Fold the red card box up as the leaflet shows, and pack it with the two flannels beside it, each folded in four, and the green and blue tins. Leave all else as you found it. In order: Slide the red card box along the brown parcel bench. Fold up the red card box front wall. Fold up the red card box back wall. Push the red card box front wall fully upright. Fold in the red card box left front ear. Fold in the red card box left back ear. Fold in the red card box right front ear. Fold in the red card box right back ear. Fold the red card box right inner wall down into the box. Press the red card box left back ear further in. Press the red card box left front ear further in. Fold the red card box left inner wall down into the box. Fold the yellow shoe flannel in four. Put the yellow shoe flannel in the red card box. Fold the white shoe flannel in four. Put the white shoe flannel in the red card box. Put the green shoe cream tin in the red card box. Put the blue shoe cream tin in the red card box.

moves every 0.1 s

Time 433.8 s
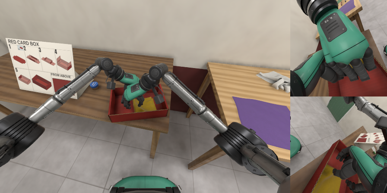C548 R486603330498599512401500486035t515522624i521571625m504572625r487572622l473574609e569583278 L484605350500600505403501478035t515478624i521429625m504428625r488428621l472426609e410572280 E500542

R504475500500504500500 L498475500500498500500
R507478501499508501500 L496477499499496500500
R513480502499510501500 L491479496499494500500
R519482502499510501500 L486481495499493500500
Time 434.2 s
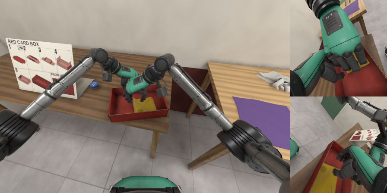C548 R490593330499599511400499498035t515522624i521571625m504572625r487572622l473574609e571581279 L481595349499600505404501471035t515478624i521429625m504428625r488428622l472426609e408569280 E500542

R524486502498509501500 L482484493499493500500
R526489502498508501500 L480486492499494500500
R526492502499508500500 L480489493500495500500
R523494502499506500500 L482492493500495499500
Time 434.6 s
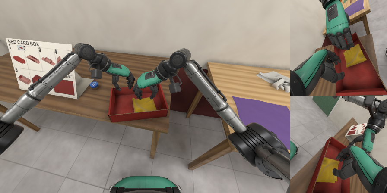C548 R501589331499600509401498510035t515522624i521571625m504572625r487572622l473574609e578581277 L473590346499600504407501462035t515478624i521429625m504428625r488428622l472426609e401567276 E500542

R514497501499503500500 L489495496
hold
L500500500
hold
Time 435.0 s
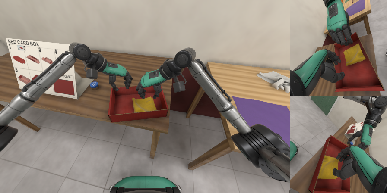C548 R503589331499600509401498512035t515522624i521571625m504572625r487572622l473574609e580581276 L471589345500600504408501461035t515478624i521429625m504428625r488428622l472426609e399566274 E500542

R501499500500501500500
R505497498500505500500 L502497496499497500500
R511495496499509500500 L503494493499493500500
R514494495499511501500 L504492491499491500500
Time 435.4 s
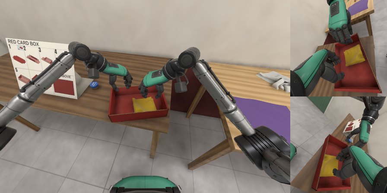C548 R507587331499600508402498521035t515522624i521571625m504572625r487572622l473574609e582581274 L472587343500600503411501455035t515478624i521429625m504428625r488428621l472426609e398566274 E500542

R515493494498513501500e509505490 L505491491499490500500
R516493494498514500500 L505491490499490500500e495496498
R516493495498515500500 L504491490499489500500
R516493496498516500500 L503491490499488500500
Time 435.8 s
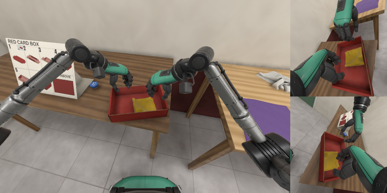C548 R513585328500600505408498539035t515522624i521571625m504572625r487572622l473574609e586583270 L474584340499600502418501443035t515478624i521429625m504428625r488428621l472426609e396565273 E500542

R515493496498517500500 L503492489499487500500
R514493496498518500500 L502493489499487500500
R513493497498518501500 L502495490499486499500
R511494499498518501500 L501496491499486500500
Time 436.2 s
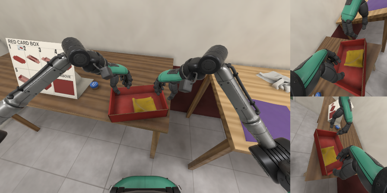C548 R520582327500600502423499564035t515522624i521571625m504572625r487572622l473574609e590583267 L475581335500600500433500426035t515478624i521429625m504428625r488428622l472426609e395565272 E500542

R510495500498518500500 L499496491500487500500
R508495501499517500500 L499496492500487500500
R506495500500517500500 L498497492500487500500
R505496501500517500500 L498497493500488501500
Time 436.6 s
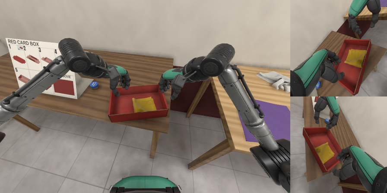C548 R523580327500600500443500582035t515522624i521571625m504572625r487572622l473574609e590583266 L474579331500600500449501414035t515478624i521429625m504428625r488428622l472426609e394565271 E500542

R505497501500516500500 L498498494500488501500
R504497501500514500500 L498498494500489500500
R503497501500513500500 L497499495500490500500
R502498502500512499500 L496499496500491500500
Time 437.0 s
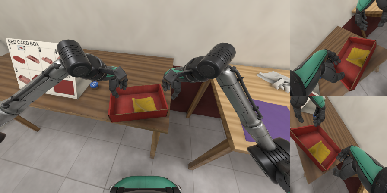C548 R524579327499600500460500592035t515522624i521571625m504572625r487572622l473574609e589583267 L473579329500600501462501407035t515478624i521429625m504428625r488428621l472426609e394565271 E500542

R501498502500510499500 L497499497499492500500
R500499501500506500500 L498500498
L500500499500499500500
hold
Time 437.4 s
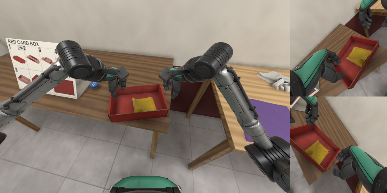C548 R525579328500600500469500595035t515522624i521571625m504572625r487572622l473574609e588583268 L472579328500600500469500405035t515478624i521429625m504428625r488428622l472426609e394565271 E500542

hold
hold
B500502500
B501505500
B501509499
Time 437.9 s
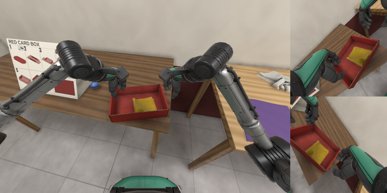C548 R525579328500600500469500595035t515522624i521571625m504572625r487572622l473574609e588583268 L472579328500600500469500405035t515478624i521429625m504428625r488428621l472426609e394565271 E500542

L498500500 B502513499
B502517498
B503520498
B503523498
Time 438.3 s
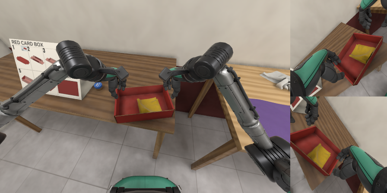C548 R525579328500600500469500595035t515522624i521571625m504572625r487572622l473574609e589583268 L472579328500600500469500405035t515478624i521429625m504428625r488428621l472426609e395565271 E500542

B504527498
B504531497
B504534497
B505537497
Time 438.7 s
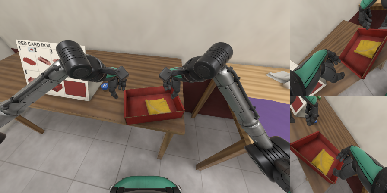C548 R525579328500600500469500595035t515522624i521571625m504572625r487572622l473574609e590583268 L472579328500600500469500405035t515478624i521429625m504428625r488428622l472426609e396565270 E500542

B506540496
B506543496
B506546496
B506549496
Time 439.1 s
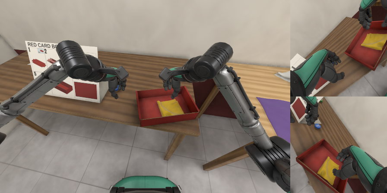C548 R525579328500600500469500595035t515522624i521571625m504572625r487572622l473574609e590583268 L472579328500600500469500405035t515478624i521429625m504428625r488428622l472426609e396565270 E500542

B507552495
B507555495
B508557495
B508559495
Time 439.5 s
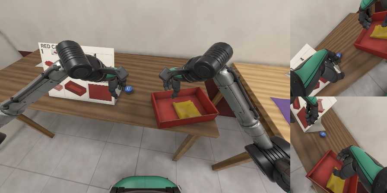C548 R525579328500600500469500595035t515522624i521571625m504572625r487572622l473574609e591583268 L472579328500600500469500405035t515478624i521429625m504428625r488428621l472426609e397565270 E500542

B508561495
B509563494
B509564494
B509566494
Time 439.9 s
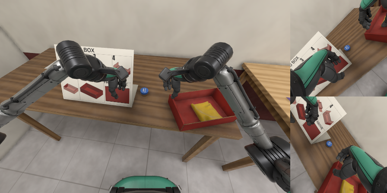C548 R525579328500600500469500595035t515522624i521571625m504572625r487572622l473574609e591583268 L472579328500600500469500405035t515478624i521429625m504428625r488428622l472426609e398565270 E500542

B509568494
B510569494
B510569494
B510570494
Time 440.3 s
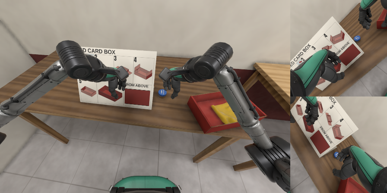C548 R525579328500600500469500595035t515522624i521571625m504572625r487572622l473574609e592583268 L472579328500600500469500405035t515478624i521429625m504428625r488428622l472426609e398565270 E500542

B509571493
B509572493
B510572494
B510572494
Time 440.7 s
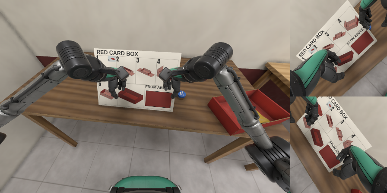C548 R525579328500600500469500595035t515522624i521571625m504572625r487572622l473574609e592583268 L472579328500600500469500405035t515478624i521429625m504428625r488428622l472426609e398565270 E500542

B510572494
B510572493
B510571493
B509570494
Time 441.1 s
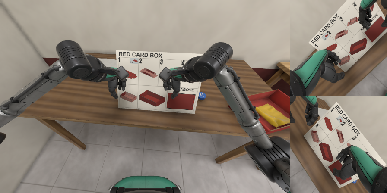C548 R525579328500600500469500595035t515522624i521571625m504572625r487572622l473574609e592583268 L472579328500600500469500405035t515478624i521429625m504428625r488428622l472426609e398565270 E500542

B509569494
B509568494
B509567494
B509566494
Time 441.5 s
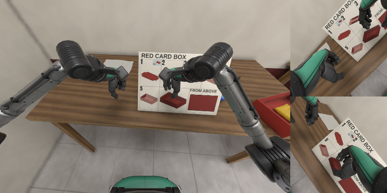C548 R525579328500600500469500595035t515522624i521571625m504572625r487572622l473574609e588583268 L472579328500600500469500405035t515478624i521429625m504428625r488428622l472426609e394565271 E500542

B509564494
B509562495
B508560495
B508557495
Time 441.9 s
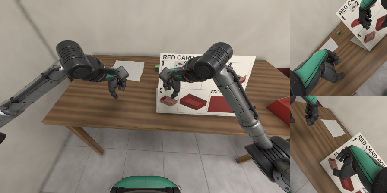C548 R525579328500600500469500595035t515522624i521571625m504572625r487572622l473574609e588583268 L472579328500600500469500405035t515478624i521429625m504428625r488428622l472426609e394565271 E500542

B508555495
B507553495
B506551495
B506548496
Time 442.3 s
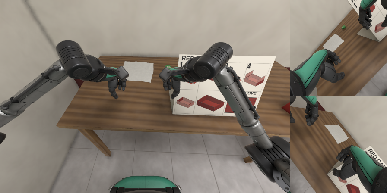C548 R525579328500600500469500595035t515522624i521571625m504572625r487572622l473574609e591583268 L472579328500600500469500405035t515478624i521429625m504428625r488428621l472426609e397565270 E500542

B506545496
B506542496
B506538496
B505535497
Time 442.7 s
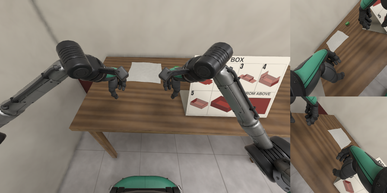C548 R525579328500600500469500595035t515522624i521571625m504572625r487572622l473574609e588583268 L472579328500600500469500405035t515478624i521429625m504428625r488428622l472426609e395565271 E500542

B504532498
B504529498
B503526497
B503522498
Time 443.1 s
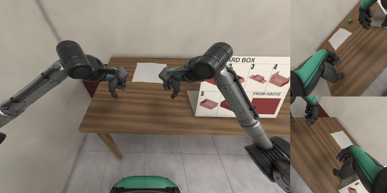C548 R525579328500600500469500595035t515522624i521571625m504572625r487572622l473574609e588583268 L472579328500600500469500405035t515478624i521429625m504428625r488428622l472426609e394565271 E500542

B502518498
B502514499
B501511499
B501507500
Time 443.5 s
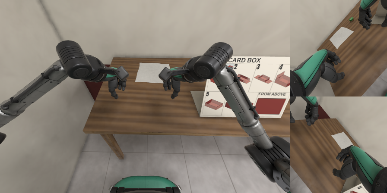C548 R525579328500600500469500595035t515522624i521571625m504572625r487572622l473574609e588583268 L472579328500600500469500405035t515478624i521429625m504428625r488428622l472426609e395565271 E500542

hold
hold
hold
R502506511 L503506512
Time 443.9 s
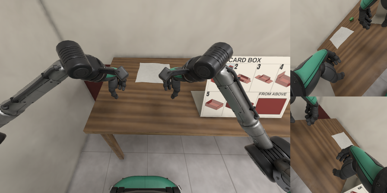C548 R525579328500600500469500595035t515522624i521571625m504572625r487572622l473574609e588583268 L472579328500600500469500405035t515478624i521429625m504428625r488428622l472426609e394565271 E500542

R503513523499500500500 L505513525499500500500
R504518532 L507517533
R506521535499501499500 L508519537499501501500
R507523538499501499500 L509521540
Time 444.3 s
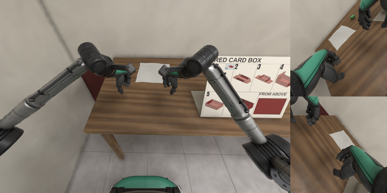C548 R527587342501600498470503595035t515522624i521571625m504572625r487572622l473574609e587583269 L475587343499600498468497405035t515478624i521429625m504428625r488428622l472426609e401568275 E500542

R508523540 L510522543500500501500
R509525542499500500500 L510524546499500501500
R510527544 L511526547
R511526546500500499500 L512526548
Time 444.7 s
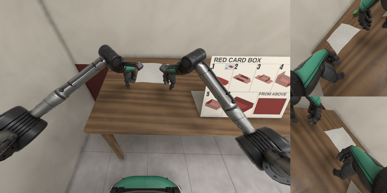C548 R531598361501600495470505595035t515522624i521571625m504572625r487572622l473574609e583581274 L480598363498600495468495405035t515478624i521429625m504428625r488428622l472426609e412569283 E500542

R513525545 L512525548501500500500
R514524544 L512524547
R514524541 L512524544
R512524536 L510524539
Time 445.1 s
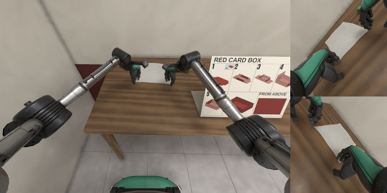C548 R536609379501600495470505595035t515522624i521571625m504572625r487572622l473574609e576577281 L485609382498600495468494406035t515478624i521429625m504428625r488428622l472426609e429566291 E500542

R509524531 L508525534
R507525525 L505526527
R505523518 L503524520
R502514510 L502514511
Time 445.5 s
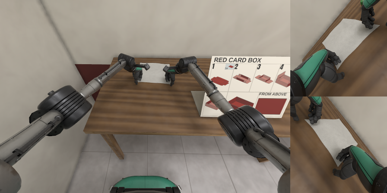C548 R539618388501600495470505595035t515522624i521571625m504572625r487572622l473574609e570573287 L487618392498600495468495405035t515478624i521429625m504428625r488428622l472426609e445561295 E500542

R500504503 L501504503
hold
hold
R500500500
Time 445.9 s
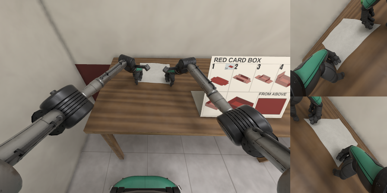C548 R539620389501600496470504595035t515522624i521571625m504572625r487572622l473574609e569573287 L487620393498600496468496405035t515478624i521429625m504428625r488428622l472426609e447561296 E500542

hold
L500500500
R500500500 L500501500
R500501499 L500502500
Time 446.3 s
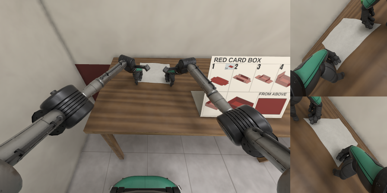C548 R539620389501600496470504595035t515522624i521571625m504572625r487572622l473574609e569573287 L487620393498600496468496405035t515478624i521429625m504428625r488428622l472426609e447561295 E500542

L500501500
R500502500 L500501500
hold
R499501500 L500501499
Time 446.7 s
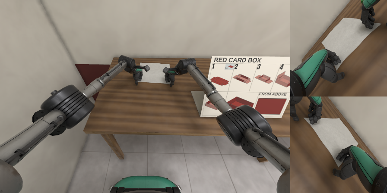C548 R539621389501600496470504595034t515522624i521571625m504572625r487572622l473574609e569573287 L487621393498600496468496405035t515478624i521429625m504428625r488428622l472426609e447561295 E500542

R500502499 L500502499
R500502499 L500502500
L500503500
hold
